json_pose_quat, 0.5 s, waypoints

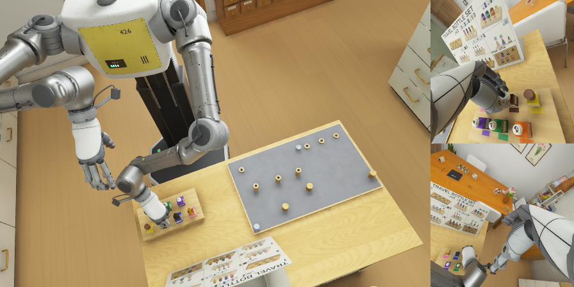R 562 10 548, 0 0 -100, 100 0 0, 104, tips 9 -10 133, 25 112 135, 7 113 135, -11 113 131. L 589 19 95, 0 0 -100, -74 -67 0, 16, tips 15 -32 134, 26 -64 135, 6 -65 135, -11 -47 60. Base. Camera 951 365 1253, -51 -9 -86, 5 99 -13
{"right": {"position": [0.562, 0.010, 0.548], "rotation": [0.000, -0.707, -0.707, 0.001], "gripper": 0.104, "thumb": [0.009, -0.010, 0.133], "index": [0.025, 0.112, 0.135], "middle": [0.007, 0.113, 0.135], "ring": [-0.011, 0.113, 0.131]}, "left": {"position": [0.589, 0.019, 0.095], "rotation": [0.001, 0.914, -0.405, 0.002], "gripper": 0.016, "thumb": [0.015, -0.032, 0.134], "index": [0.026, -0.064, 0.135], "middle": [0.006, -0.065, 0.135], "ring": [-0.011, -0.047, 0.060]}, "base": [0.000, 0.000, 0.000]}

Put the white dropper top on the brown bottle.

{"right": {"rotation": [0.000, -0.707, -0.707, 0.002]}, "left": {"position": [0.589, 0.019, 0.089], "rotation": [0.001, 0.914, -0.405, 0.003], "gripper": 0.001, "thumb": [0.013, -0.048, 0.129], "index": [0.024, -0.054, 0.133], "middle": [0.006, -0.060, 0.133]}}
